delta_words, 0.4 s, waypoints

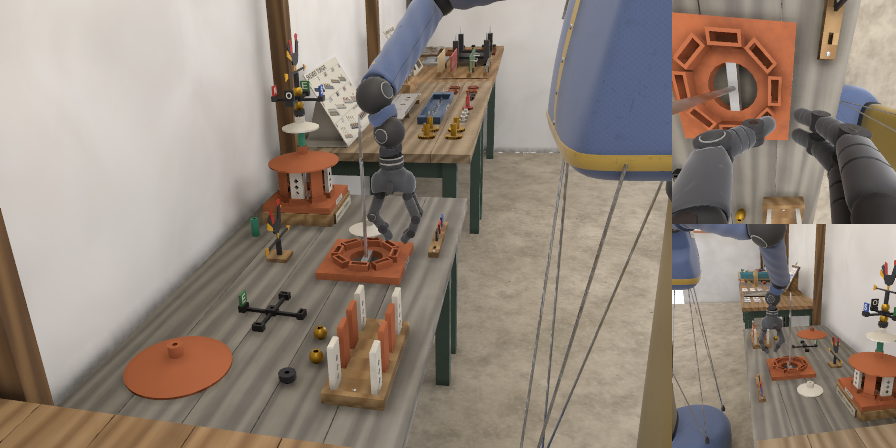R 114 674 1565, 4 100 -1, 96 -4 -28, 22, tips 0 -23 176, 15 21 178, -15 21 178. Base. Camera 784, -2 38 93, 100 6 0

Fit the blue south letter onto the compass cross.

R right 86 down 2 away 124 tipaway 0 open 1t500500500i500499500m500500500 B500500500
